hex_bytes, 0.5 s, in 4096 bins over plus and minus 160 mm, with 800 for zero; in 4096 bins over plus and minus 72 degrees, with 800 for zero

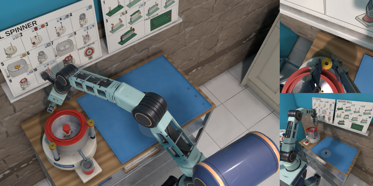R -308 1208 763, -36 93 10, 26 -1 97, 29. Base. Camera 1445, 5 82 57, 100 -6 0

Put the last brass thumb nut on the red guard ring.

8037FA80461C804CBAFF1800800800
